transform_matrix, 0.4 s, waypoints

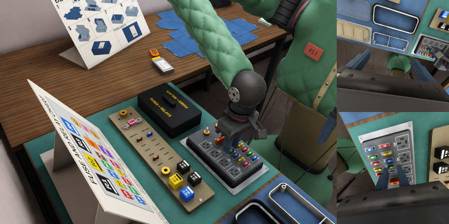R 611 24 66, 0 0 -100, 100 -2 0, 24. L 615 283 279, 0 0 -100, 0 -100 0, 110. Camera 1098 324 686, -47 -57 -68, -79 61 3
right matrix: 0.022 1.000 0.000 0.611 1.000 -0.022 -0.001 0.024 -0.001 0.000 -1.000 0.066; gripper: 0.024
left matrix: 1.000 0.001 -0.002 0.615 0.001 -1.000 0.000 0.283 -0.002 0.000 -1.000 0.279; gripper: 0.110

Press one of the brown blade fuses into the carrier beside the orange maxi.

right matrix: 0.022 1.000 -0.001 0.741 1.000 -0.022 -0.002 -0.063 -0.002 -0.001 -1.000 0.073
left matrix: 1.000 0.001 -0.003 0.615 0.001 -1.000 0.000 0.283 -0.003 0.000 -1.000 0.279
